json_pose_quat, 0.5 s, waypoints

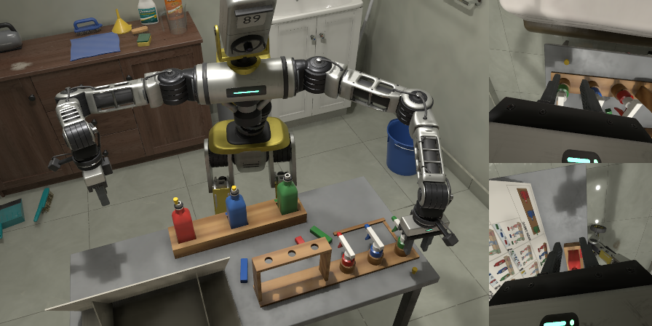R 370 -410 282, 1 0 -100, -94 -34 -1, 34. L 497 428 112, 0 0 -100, 13 -99 0, 39. Base. Camera 1196 -18 1101, -74 0 -67, 5 100 -6
{"right": {"position": [0.370, -0.410, 0.282], "rotation": [0.002, -0.819, 0.574, -0.002], "gripper": 0.034}, "left": {"position": [0.497, 0.428, 0.112], "rotation": [0.001, 0.998, 0.063, -0.002], "gripper": 0.039}, "base": [0.000, 0.000, 0.000]}

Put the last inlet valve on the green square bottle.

{"left": {"position": [0.504, 0.442, 0.058], "rotation": [-0.001, 0.996, 0.087, 0.001]}}
